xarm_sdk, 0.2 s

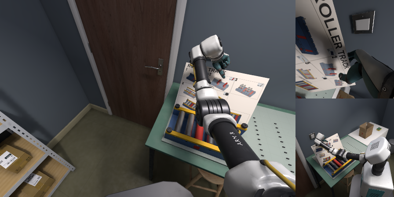R 562 -551 258, -44 -48 -76, 83 -55 -13, 35, tips 15 22 124, 24 72 126, 6 72 126, -10 40 64, -21 39 58. Base. Camera 73 -22 653, 69 -14 -71, -20 -98 0
arm.set_servo_cartesian([561.8, -550.9, 257.7, -170.5, 39.6, 62.5])
arm.set_gripper_position(307)
arm.move_thumb(14.8, 22.3, 124.4)
arm.move_index(24.0, 71.9, 125.6)
arm.move_middle(6.1, 71.9, 125.5)
arm.move_ring(-9.6, 40.5, 64.4)
arm.move_little(-21.4, 38.8, 58.2)
base.move(0.0, 0.0, 0.0)

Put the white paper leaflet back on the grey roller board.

arm.set_servo_cartesian([567.6, -554.8, 271.2, -170.5, 39.6, 62.5])
arm.set_gripper_position(305)
arm.move_thumb(14.8, 21.8, 124.1)
arm.move_index(23.9, 71.9, 125.5)
arm.move_middle(6.1, 72.1, 125.2)
arm.move_ring(-9.6, 39.9, 66.2)
arm.move_little(-21.0, 38.9, 59.6)
